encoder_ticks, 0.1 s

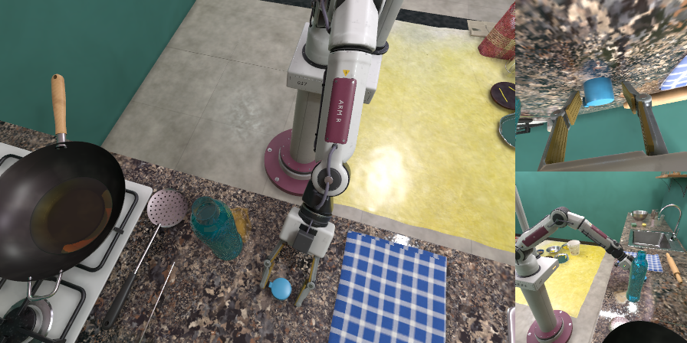R joints -9 49 78 -77 14 88, 837 63 935, 76 -12 -63, 15 99 0, 73. Camera 888 46 1609, -41 -17 -90, -30 95 -4
1946,2607,2939,1175,2206,3048,73

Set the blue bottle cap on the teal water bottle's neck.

1946,2606,2942,1151,2205,3073,33
